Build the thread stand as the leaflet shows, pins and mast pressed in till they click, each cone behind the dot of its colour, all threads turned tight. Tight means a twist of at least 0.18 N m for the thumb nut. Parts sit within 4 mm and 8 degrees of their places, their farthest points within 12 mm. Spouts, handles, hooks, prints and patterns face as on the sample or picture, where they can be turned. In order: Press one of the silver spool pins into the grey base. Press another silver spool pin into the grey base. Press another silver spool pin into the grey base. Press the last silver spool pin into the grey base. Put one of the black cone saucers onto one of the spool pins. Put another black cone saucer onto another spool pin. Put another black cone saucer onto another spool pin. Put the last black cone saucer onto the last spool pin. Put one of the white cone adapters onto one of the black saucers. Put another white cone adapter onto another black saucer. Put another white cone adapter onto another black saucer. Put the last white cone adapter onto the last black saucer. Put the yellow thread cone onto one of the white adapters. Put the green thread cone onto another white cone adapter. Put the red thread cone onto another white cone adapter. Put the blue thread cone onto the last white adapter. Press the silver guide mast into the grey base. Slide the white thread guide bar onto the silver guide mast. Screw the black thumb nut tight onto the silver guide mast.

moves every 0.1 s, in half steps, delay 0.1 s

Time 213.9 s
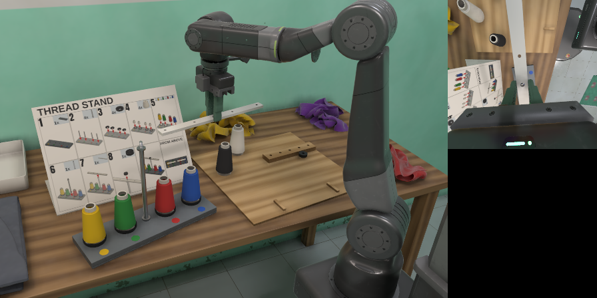C530 R493626512500600500558500419024e566551456

R413466439500494500500
R413468439500494500500
R414472437499494502500
R412480436499494502500
R412492436
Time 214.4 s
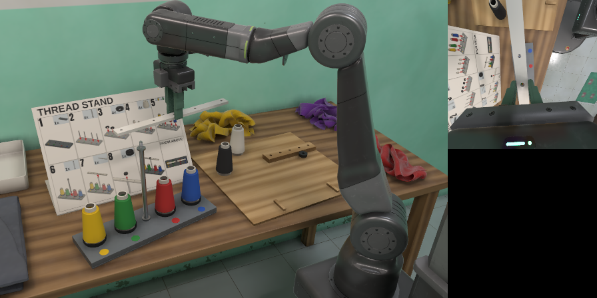C530 R471619497500600500562500422024e553554454

R420520443500496500500
R434542453499496502500
R462548473499496502500
R485540490
R499522497
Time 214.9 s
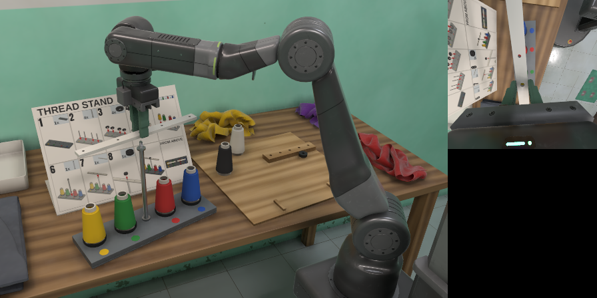C530 R452626483500600500565500424024e539560452

hold
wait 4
R504498502
hold
R504498500
hold
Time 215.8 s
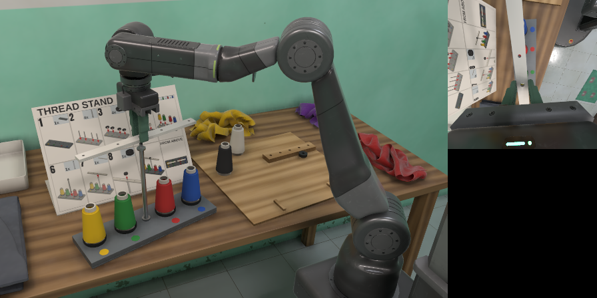C530 R452628483500600500565500424024e539560452

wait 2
R502500501
R502504501
R501508498
R501510498
R503510499
